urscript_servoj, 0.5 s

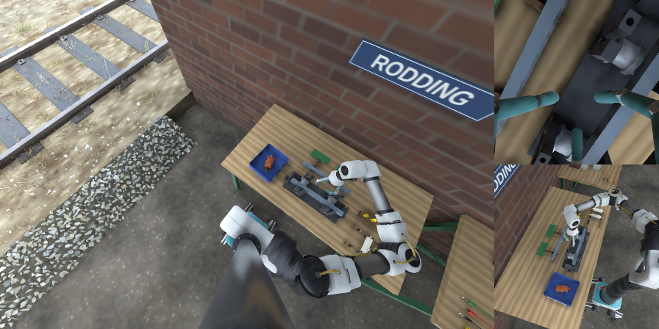R joints 70 49 -76 97 -103 91 46, 504 -197 123, -1 0 -100, -100 -1 1, 53, tips 0 -33 200, 29 17 200, -28 17 200. Torso joints 471. Base. Camera 23 25 1120, 28 22 -93, 61 -79 -1
servoj([1.2235, 0.8565, -1.3275, 1.6872, -1.7940, 1.5807, 0.7954])
rq_move(177)
set_thumb([0.000, -0.033, 0.200])
set_index([0.029, 0.017, 0.200])
set_middle([-0.028, 0.017, 0.200])
set_torso([0.471])
set_base([0.000, 0.000, 0.0000])

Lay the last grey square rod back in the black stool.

servoj([1.2317, 0.6812, -1.3579, 1.2913, -1.8255, 1.4925, 0.5934])
rq_move(179)
set_thumb([0.000, -0.032, 0.200])
set_base([0.000, 0.000, -0.0002])
